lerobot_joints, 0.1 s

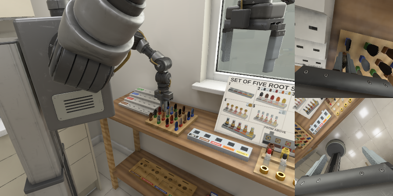R joints -29 140 51 117 -75 40 157, 431 -324 471, 0 0 -100, 0 -100 0, 110. L joints 86 31 -125 89 -53 -3 -5, 518 284 39, 0 0 -100, 45 -89 0, 11. Torso joints 823. Base. Camera 54 -639 584, 33 85 -41, 92 -38 -6
{"right_j1.pos": -29.5, "right_j2.pos": 140.0, "right_j3.pos": 50.6, "right_j4.pos": 117.0, "right_j5.pos": -75.0, "right_j6.pos": 40.4, "right_j7.pos": 156.5, "right_grip.pos": 100, "left_j1.pos": 85.7, "left_j2.pos": 31.0, "left_j3.pos": -124.6, "left_j4.pos": 89.5, "left_j5.pos": -53.2, "left_j6.pos": -3.2, "left_j7.pos": -4.6, "left_grip.pos": 10, "t1.pos": 822.8, "forward.pos": 0.0, "left.pos": 0.0, "turn_left.pos": 0.0}

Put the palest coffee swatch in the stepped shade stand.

{"right_j1.pos": -29.4, "right_j2.pos": 139.9, "right_j3.pos": 50.6, "right_j4.pos": 117.2, "right_j5.pos": -75.0, "right_j6.pos": 40.4, "right_j7.pos": 156.6, "right_grip.pos": 100, "left_j1.pos": 90.4, "left_j2.pos": 32.9, "left_j3.pos": -123.8, "left_j4.pos": 94.4, "left_j5.pos": -56.5, "left_j6.pos": -2.1, "left_j7.pos": -5.4, "left_grip.pos": 0, "t1.pos": 823.0, "forward.pos": 0.0, "left.pos": 0.0, "turn_left.pos": 0.0}
